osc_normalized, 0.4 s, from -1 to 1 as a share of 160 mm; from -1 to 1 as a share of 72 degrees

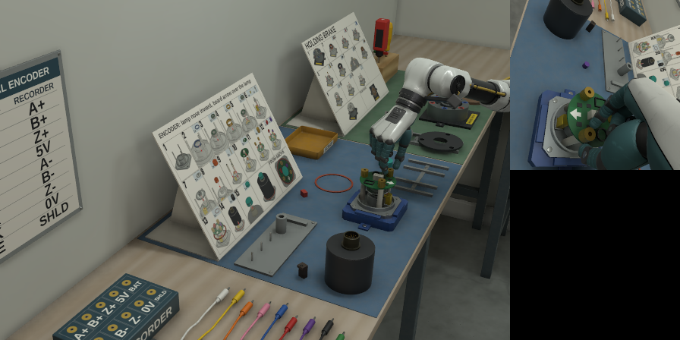R 471 -363 115, -1 -1 -100, 96 29 -1, 11, tips 15 29 124, 15 66 126, 6 43 71, -10 41 64, -22 39 58. Base. Camera 1256 756 797, -33 -82 -46, -93 37 0

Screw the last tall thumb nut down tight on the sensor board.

[0.004, 0.001, -0.013, -0.001, 0.001, 0.588, 0.78, 0.000, 0.000, 0.000, 0.000, 0.000, 0.000, 0.001, -0.001, 0.010, 0.000, 0.000, 0.006, 0.000, 0.000, 0.000, 0.000, 0.000, 0.000]
